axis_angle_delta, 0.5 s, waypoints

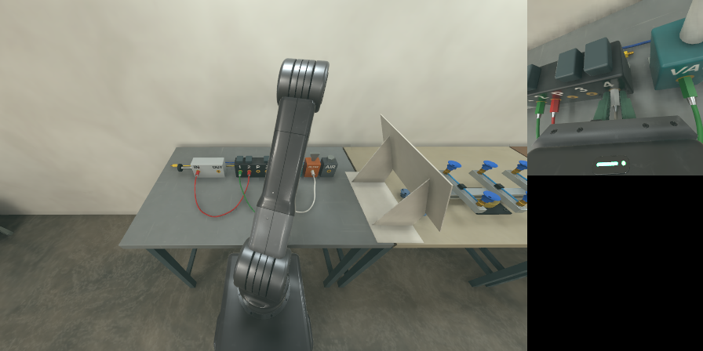R 589 -67 53, 66 21 -72, 1 -96 -28, 17. Base. Head 0 45. Camera -86 -1 707, 71 0 -71, 0 -100 0

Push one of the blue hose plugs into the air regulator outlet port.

position: -1.1 -0.4 1.7; rotation: -0.63 0.24 -0.74 0.1; gripper: 2.6
base: 0.0 0.0 0.0
